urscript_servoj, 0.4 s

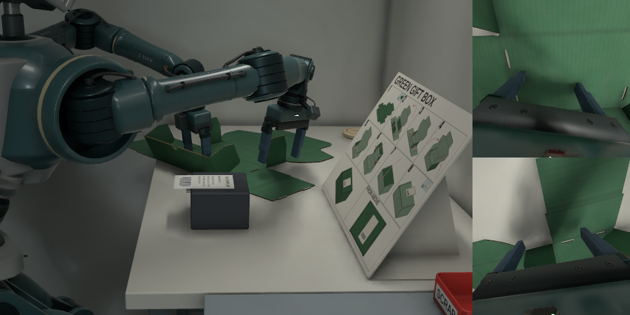R joints 99 21 -108 55 -65 84 -61, 585 -157 45, -10 13 -99, -99 -2 10, 110. L joints 104 17 -114 88 -80 68 -127, 498 42 16, 11 -3 -99, -26 -97 0, 97. Torso joints 250. Base. Camera -475 -1098 487, 66 68 -30, 72 -69 2
servoj([1.7218, 0.3691, -1.8934, 0.9599, -1.1337, 1.4585, -1.0579]) # right
rq_move(0) # right
servoj([1.8219, 0.2941, -1.9876, 1.5437, -1.3986, 1.1795, -2.2129]) # left
rq_move(30) # left
set_torso([0.250])
set_base([0.000, 0.000, 0.0000])

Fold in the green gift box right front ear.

servoj([1.6638, 0.1415, -1.8849, 0.6289, -1.1288, 1.5460, -1.1347]) # right
servoj([1.7937, 0.2829, -2.0087, 1.5314, -1.4201, 1.1560, -2.2078]) # left
rq_move(29) # left
set_torso([0.248])
set_base([0.000, 0.000, -0.0001])
